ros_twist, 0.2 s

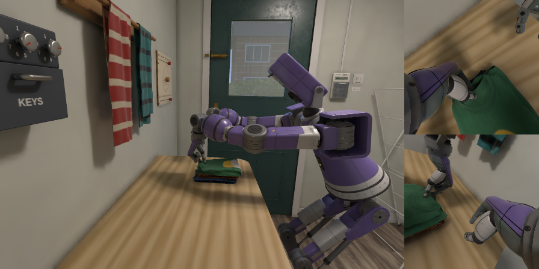R 645 -192 116, 0 16 -99, 84 54 8, 14, tips 15 26 124, 15 67 125, 6 43 75, -10 40 66. L 608 -17 77, -55 -5 -83, -84 3 55, 0, tips 14 -39 125, 16 -53 126, 7 -45 63, -10 -43 56. Base. Camera 555 1020 449, 6 -98 -21, -100 -6 2

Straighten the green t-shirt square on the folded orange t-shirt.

right_twist: {linear: {x: 0.000, y: 0.000, z: 0.000}, angular: {x: 0.00, y: 0.00, z: 0.00}}
right_gripper: {position: 0.014}
right_thumb: {thumb_x: 0.000, thumb_y: 0.000, thumb_z: 0.000}
right_index: {index_x: 0.000, index_y: 0.000, index_z: 0.000}
right_middle: {middle_x: 0.000, middle_y: 0.000, middle_z: 0.000}
right_ring: {ring_x: 0.000, ring_y: 0.000, ring_z: 0.000}
left_twist: {linear: {x: 0.013, y: -0.002, z: 0.004}, angular: {x: 0.00, y: 0.00, z: 0.00}}
left_gripper: {position: 0.000}
left_thumb: {thumb_x: 0.000, thumb_y: 0.000, thumb_z: 0.000}
left_index: {index_x: 0.000, index_y: 0.000, index_z: 0.000}
left_middle: {middle_x: 0.000, middle_y: 0.000, middle_z: 0.000}
left_ring: {ring_x: 0.000, ring_y: 0.000, ring_z: 0.000}
cmd_vel: {linear: {x: 0.000, y: 0.000}, angular: {z: 0.00}}
